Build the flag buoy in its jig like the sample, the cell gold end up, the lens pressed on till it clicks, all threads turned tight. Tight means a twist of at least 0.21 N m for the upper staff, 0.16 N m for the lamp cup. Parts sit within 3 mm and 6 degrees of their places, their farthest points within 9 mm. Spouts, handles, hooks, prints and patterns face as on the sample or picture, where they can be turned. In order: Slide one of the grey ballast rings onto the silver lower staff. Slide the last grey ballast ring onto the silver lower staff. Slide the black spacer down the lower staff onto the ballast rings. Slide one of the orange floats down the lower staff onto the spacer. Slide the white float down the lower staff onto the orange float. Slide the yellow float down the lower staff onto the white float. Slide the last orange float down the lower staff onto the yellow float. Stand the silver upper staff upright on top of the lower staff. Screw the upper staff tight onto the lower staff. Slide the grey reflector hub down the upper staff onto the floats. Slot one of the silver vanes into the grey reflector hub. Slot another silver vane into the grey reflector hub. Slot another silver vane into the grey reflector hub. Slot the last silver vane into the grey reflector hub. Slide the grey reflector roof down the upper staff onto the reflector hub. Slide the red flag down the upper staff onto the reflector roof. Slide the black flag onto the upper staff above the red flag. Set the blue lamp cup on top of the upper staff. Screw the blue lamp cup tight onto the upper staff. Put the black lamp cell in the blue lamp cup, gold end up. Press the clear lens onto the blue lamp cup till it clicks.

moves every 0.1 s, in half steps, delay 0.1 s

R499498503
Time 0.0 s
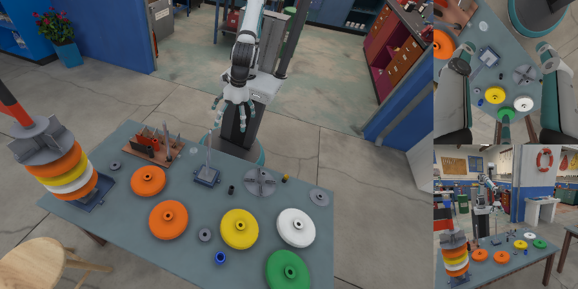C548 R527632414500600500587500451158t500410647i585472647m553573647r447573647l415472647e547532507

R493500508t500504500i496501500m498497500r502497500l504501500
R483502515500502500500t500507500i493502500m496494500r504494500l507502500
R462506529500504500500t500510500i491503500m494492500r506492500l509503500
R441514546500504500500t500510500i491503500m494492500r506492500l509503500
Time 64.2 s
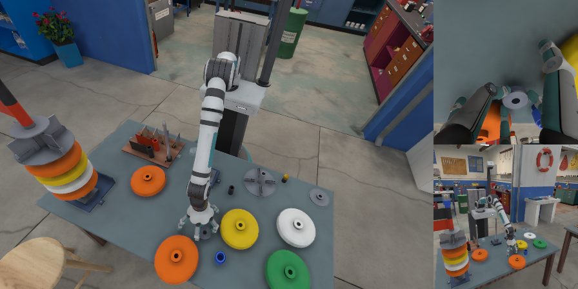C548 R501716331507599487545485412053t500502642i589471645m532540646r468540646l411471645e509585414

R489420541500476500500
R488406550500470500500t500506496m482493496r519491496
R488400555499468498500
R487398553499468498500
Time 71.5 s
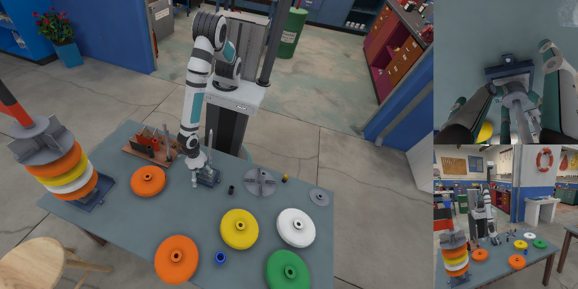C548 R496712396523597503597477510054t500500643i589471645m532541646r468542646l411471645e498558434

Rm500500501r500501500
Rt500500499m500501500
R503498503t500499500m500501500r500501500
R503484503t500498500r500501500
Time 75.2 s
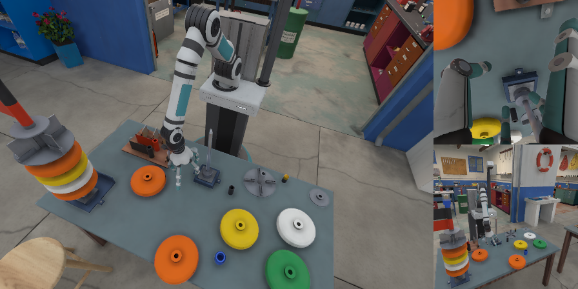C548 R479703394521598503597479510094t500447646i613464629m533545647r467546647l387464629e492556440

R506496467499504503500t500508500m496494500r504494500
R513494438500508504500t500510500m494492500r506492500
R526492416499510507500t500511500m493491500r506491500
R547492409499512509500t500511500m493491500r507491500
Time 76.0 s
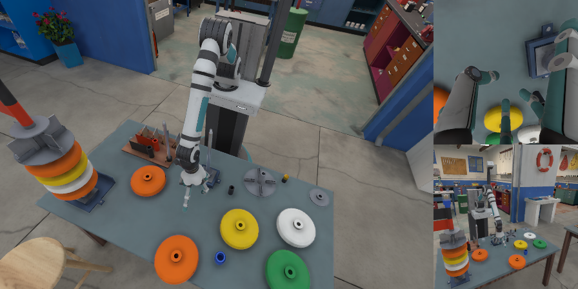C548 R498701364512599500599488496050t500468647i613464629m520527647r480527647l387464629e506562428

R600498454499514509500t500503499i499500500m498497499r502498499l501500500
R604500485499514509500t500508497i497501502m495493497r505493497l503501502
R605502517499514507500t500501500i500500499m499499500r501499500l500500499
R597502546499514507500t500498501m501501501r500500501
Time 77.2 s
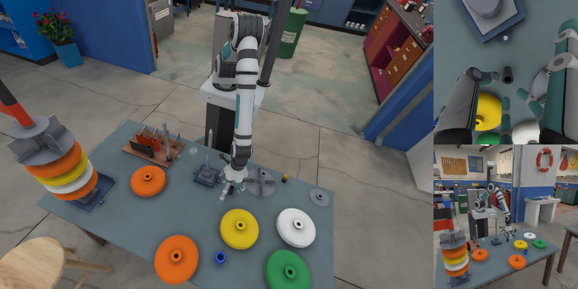C548 R535703374500600500597500477045t500470647i613463629m518524647r482525647l388464630e529556432

hold
hold
R500508504
R500522506
R503532507
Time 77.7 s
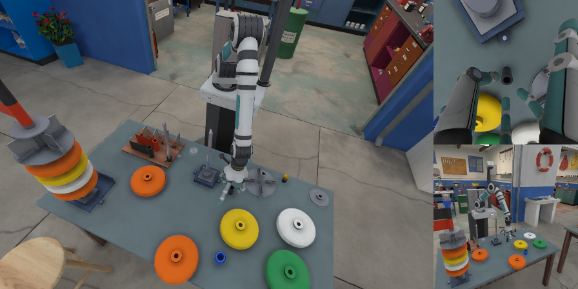C548 R535704375500600500597500477045t500470647i613463629m518524647r482525647l388464630e529556431

R502536506500502500500
R500534504
R499530503500500500500
R498522501
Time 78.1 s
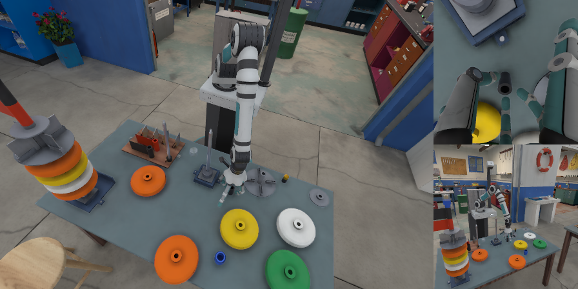C548 R536713375500600500597500476045t500470647i613463629m518524647r482525647l388464630e530562427

R499514503t500502500m499498500r501498500
R499506503t500506500m497496500r503495500
R499502503t500509500m495493500r505493500
Rt500510500m493491500r506492500
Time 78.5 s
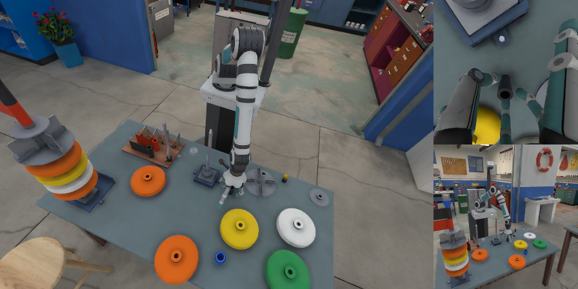C548 R536715375500600500597500476038t500474647i613463629m516522647r484522647l388464630e530564425

Rt500506500m496495500r504495500
Rt500504500m497496500r504495500
Rt500504498m498498498r502497498l501500500
Rt500505497i496501503m497496497r503496497l503501503
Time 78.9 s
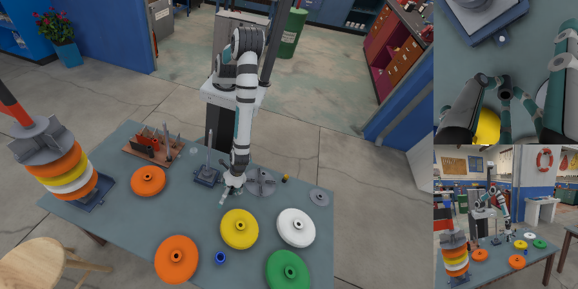C548 R536715375500600500597500476024t500481647i613463629m512516647r488516648l388464630e530564425

Rt500505497i494502505l505501504
R501496502i494502505l504501503
R501486502i494502505l504501503
R502470504t500504498i494502505m498498499r502497498l505502504
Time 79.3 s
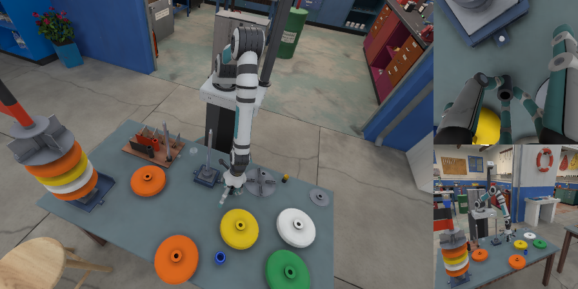C548 R536715375500600500597500476023t500481647i607465634m511515646r488516647l394465635e530564425

R504442509500496500500i494502504l505502504
R508418518500494500500i497501502l503501502
R511402526500492500500
R510396530500490500500i499501501
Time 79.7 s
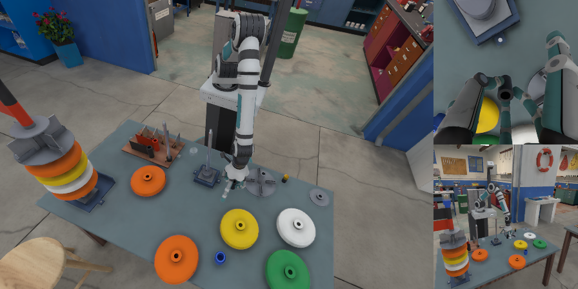C548 R537699378500600500598500480023t500481646i601467639m511516647r488516647l399467639e530552436

R507394532500490500500i498501501l502501501
R502396532502490499500t500505498i497501502m498497498r503496498l503501502
R498396531502490499500i497501502l504501502
R493396531502490499500i496501502l504501502
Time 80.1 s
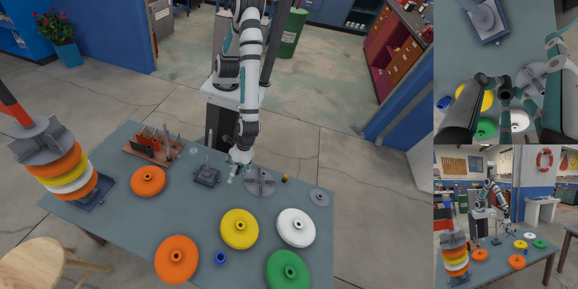C548 R538677385500600500599500487023t500481647i598468641m511515646r488516646l402468640e528540454

R484396528500490500500l504501502
R473396524500490500500
R463400522501490502500t500505497i498500501l502501501
R456402520503490501500
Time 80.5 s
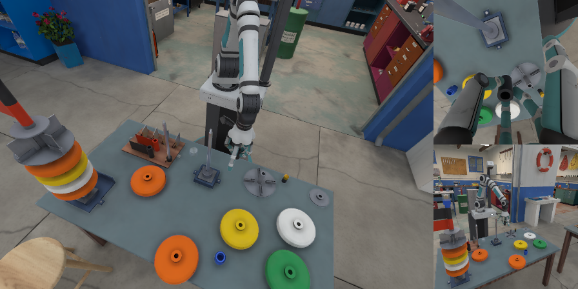C548 R533655390500600500600500495023t500482646i594469642m511516646r488516646l405469642e525532472

R453404517502490499500
R449404517500490500500
R445408518500490500500
R438414517500490500500
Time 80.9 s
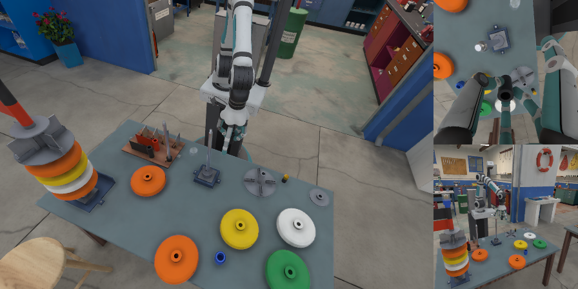C548 R523635394500600500600500502023t500482646i593469643m512516646r488517647l406470643e523530486

R433430517503490501500
R432448513501490502500
R441470509500492500500
R453486506500494500500
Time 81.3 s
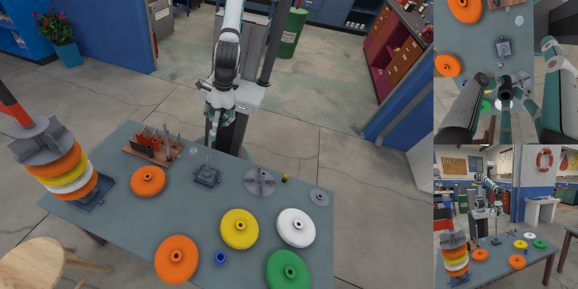C548 R510624396500600500600500509023t500482646i593469643m512516646r488517647l406470643e522529492

R470496506
R484498504
R493498503
hold
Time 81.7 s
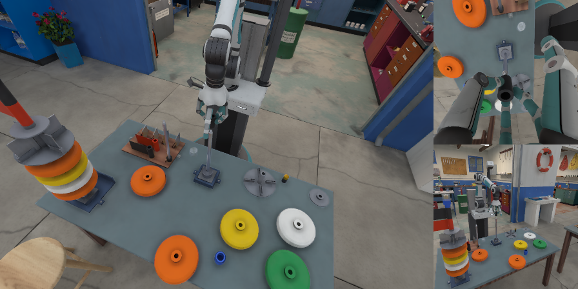C548 R505623397500600500599500511023t500482646i593469643m512516646r488517647l406470643e522529492

R498500501
hold
hold
hold
R499508503
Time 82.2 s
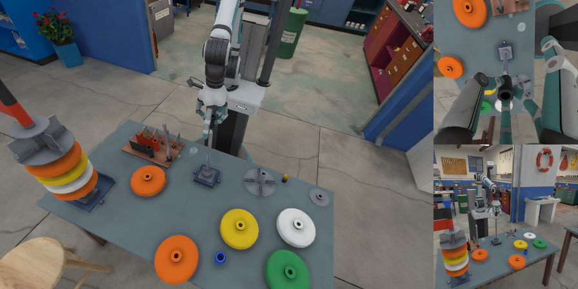C548 R505623397500600500599500511023t500482646i593469643m512516646r488517647l406470643e522529492

R499516503
R499522503
R498522501499500498500
R498522501
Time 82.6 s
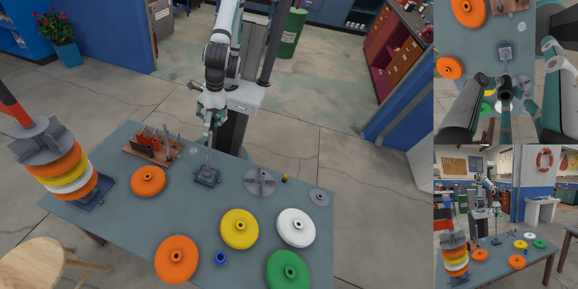C548 R505627397500600500599500511023t500482646i593469643m512516646r488517647l406470643e522529491

R499522503
R499526503
R499530503
R496542502500500496500
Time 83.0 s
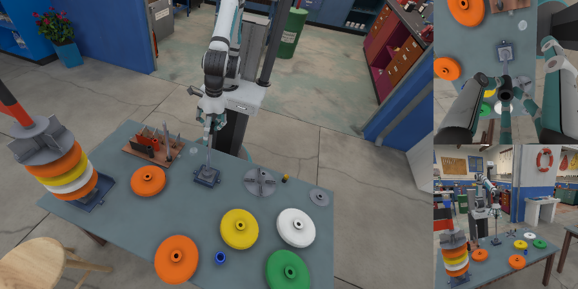C548 R505633397501600500599499511023t500482646i593469643m512516646r488517647l406470643e522530489

R494550502501500487500
R494544502502500478500
R494532502502500473500
R494524500502500469500t500504498m497497498r503495497
